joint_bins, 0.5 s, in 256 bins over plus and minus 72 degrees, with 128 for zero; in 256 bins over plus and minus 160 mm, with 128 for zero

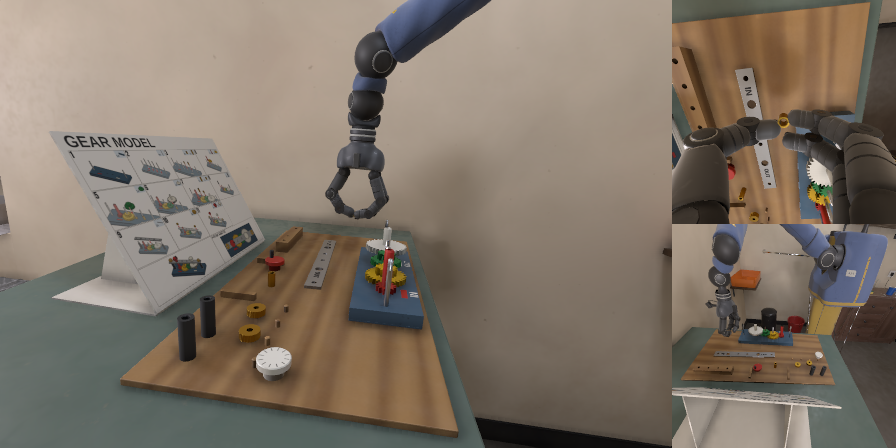R joints -12 124 -26 102 -44 24 -59, 518 -817 102, 1 -1 -100, -97 23 -1, 4, tips 0 -15 158, 15 13 160, -15 9 158. Torso joints 603. Base. Camera 543 -32 272, 3 -97 -24, -100 -4 6

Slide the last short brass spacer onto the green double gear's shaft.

140 134 128 157 127 118 144 1 128 128 128 128 128 128 128 128 128 128 128 128 128
